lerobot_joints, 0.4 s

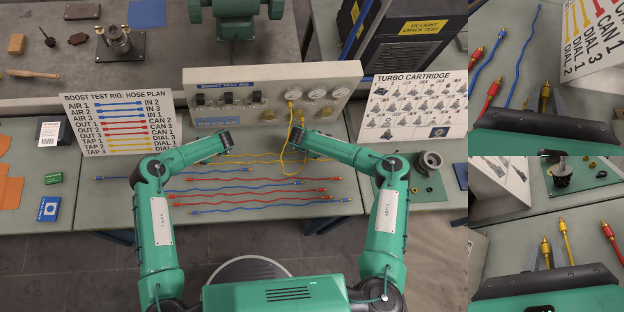R joints 78 30 -111 74 -123 100 -34, 649 -365 16, -3 -74 -67, -100 5 -1, 24. L joints 84 12 -126 66 -107 95 -30, 666 241 15, 1 75 -66, 100 -2 -1, 24. Torso joints 741. Base. Camera 152 86 1270, 37 -3 -93, -8 -100 0
{"right_j1.pos": 77.7, "right_j2.pos": 29.7, "right_j3.pos": -111.2, "right_j4.pos": 74.0, "right_j5.pos": -122.9, "right_j6.pos": 99.9, "right_j7.pos": -34.3, "right_grip.pos": 21, "left_j1.pos": 84.4, "left_j2.pos": 11.7, "left_j3.pos": -125.9, "left_j4.pos": 66.4, "left_j5.pos": -106.9, "left_j6.pos": 95.0, "left_j7.pos": -30.3, "left_grip.pos": 22, "t1.pos": 741.2, "forward.pos": 0.0, "left.pos": 0.0, "turn_left.pos": 0.0}

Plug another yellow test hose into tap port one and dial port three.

{"right_j1.pos": 77.6, "right_j2.pos": 29.6, "right_j3.pos": -111.2, "right_j4.pos": 73.7, "right_j5.pos": -122.9, "right_j6.pos": 99.8, "right_j7.pos": -34.4, "right_grip.pos": 0, "left_j1.pos": 84.4, "left_j2.pos": 11.8, "left_j3.pos": -125.7, "left_j4.pos": 66.6, "left_j5.pos": -106.8, "left_j6.pos": 94.7, "left_j7.pos": -30.4, "left_grip.pos": 0, "t1.pos": 740.8, "forward.pos": 0.0, "left.pos": 0.0, "turn_left.pos": 0.0}
